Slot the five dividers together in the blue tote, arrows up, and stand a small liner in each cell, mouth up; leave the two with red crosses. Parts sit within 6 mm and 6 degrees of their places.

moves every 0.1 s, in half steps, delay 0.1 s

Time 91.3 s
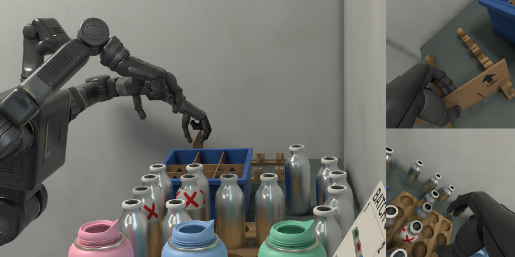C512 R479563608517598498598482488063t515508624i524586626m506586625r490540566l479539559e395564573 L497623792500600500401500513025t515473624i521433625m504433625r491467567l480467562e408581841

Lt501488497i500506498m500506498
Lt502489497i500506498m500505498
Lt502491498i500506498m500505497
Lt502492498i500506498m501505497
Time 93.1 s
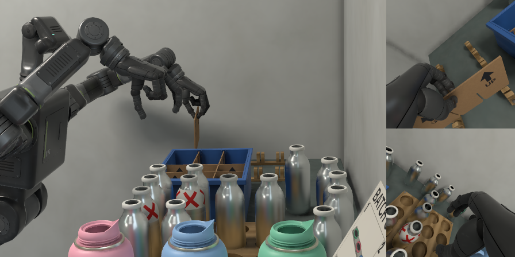C512 R479563608517598498598482488063t515508624i524586626m506586625r490540566l479539559e394564573 L497599791500600500401501515000t517455621i522441623m504443621r491467567l480467562e412574839

L506434446500532500500
L506464446500534500500
L506482448500536500500
L506492448500538500500
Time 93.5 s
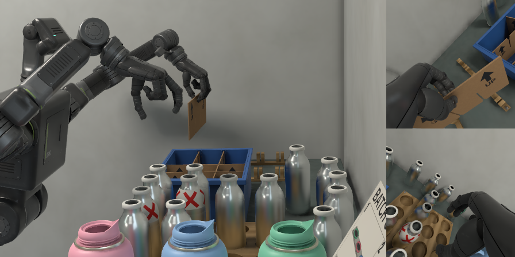C512 R479563607517598498598482488063t515508624i524586626m506586625r490540566l479539559e395564573 L499585780500600500407500536000t517455621i522441623m504443621r491467567l480467562e420566835

L506496446500538500500
L507498444500536500500e529478478
L506498441500536500500e532482477
L506496441500536500500e535486474
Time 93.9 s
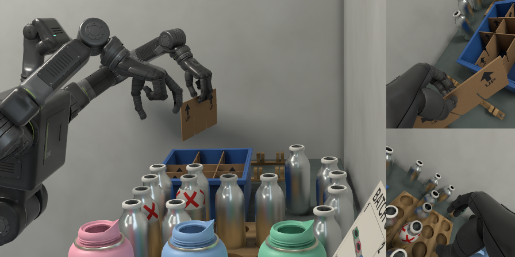C512 R479563608517598498598483488063t515508624i524586626m506586625r490540566l479539559e395564573 L501584769499600501420499561000t517455621i522441623m504443621r491467567l480467562e426562830

L505498443499536502500e536488472
L507500444499536502500
L507498444500536500500
L506498441500538500500
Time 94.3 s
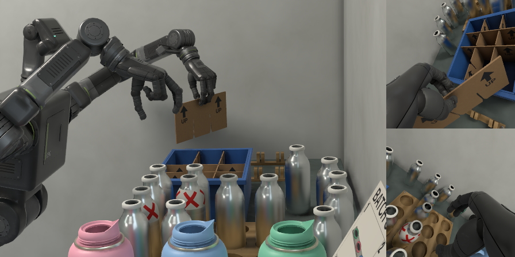C512 R479563607517598498598483488063t515508624i524586626m506586625r490540566l479539559e395564573 L502584756499600501439498580000t517455621i522441623m504443621r491467567l480467562e434559824

L505498443500538500500
L505498443500536500500
L505498443500536500500e540490454
L505498443500536500500
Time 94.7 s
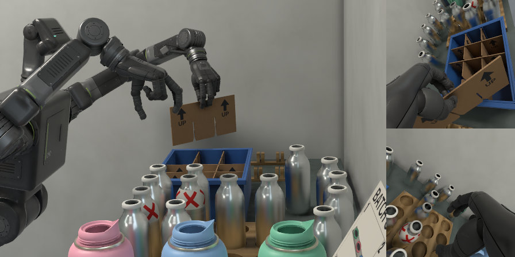C512 R479563607517598498598482488063t515508624i524586626m506586625r490540566l479539559e395564573 L504584744499600502464498593000t517455621i522441623m504443621r491467567l480467562e444558816

L505498443500536500500
L507500444500538500500
L507498450500538500500
L505498454500534500500
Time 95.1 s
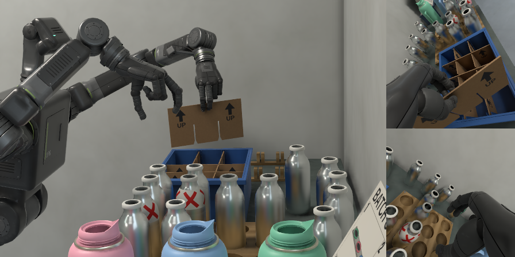C512 R479563607517598498598482488063t515508624i524586626m506586625r490540566l479539559e394564573 L506584731500600503491497600000t517455621i522441623m504443621r491467567l480467562e453557804

L503498458500528500500
L503498464500520500500
L501498478e510494472
L498498495500502500500
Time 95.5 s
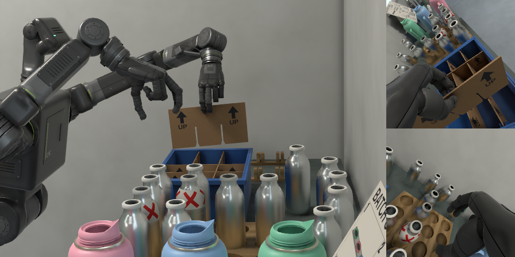C512 R479563607517598498598483488063t515508624i524586626m506586625r490540566l479539559e394564573 L507584722500600503512497599000t517455621i522441623m504443621r491467567l480467562e459558793

hold
hold
hold
L499498502
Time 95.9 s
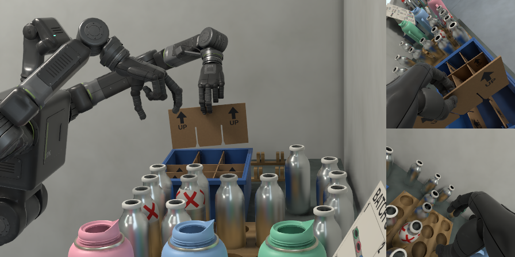C512 R479563607517598498598482488063t515508624i524586626m506586625r490540566l479539559e394564573 L507584721500600503513497599000t517455621i522441623m504443621r491467567l480467562e459557793

L497502503496504500500
L492510503490512498500
L491514505488514497500
L493516506492512499500
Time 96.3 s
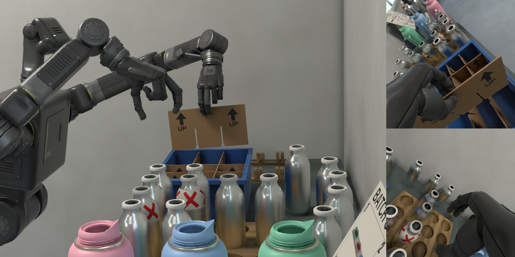C512 R479563607517598498598482488063t515508624i524586626m506586625r490540566l479539559e394564573 L507585721500600500517500599000t517455621i522441623m504443621r491467567l480467562e459559794

L494516504496506500500
L495518502
L497516503
L495516502
